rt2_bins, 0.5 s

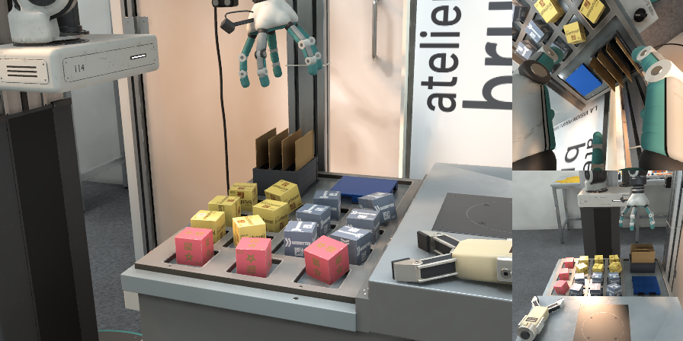R 444 250 263, 20 2 -98, 5 100 3, 148, tips 0 -82 147, 78 -26 147, 48 66 147, -48 66 147, -78 -26 147. Base. Camera 978 -974 446, -43 86 -28, 90 43 -4

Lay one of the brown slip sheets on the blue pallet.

0 115 135 108 138 86 117 30 128 129 127 127 129 128 127 127 128 129 127 128 129 129 128 128 128 128
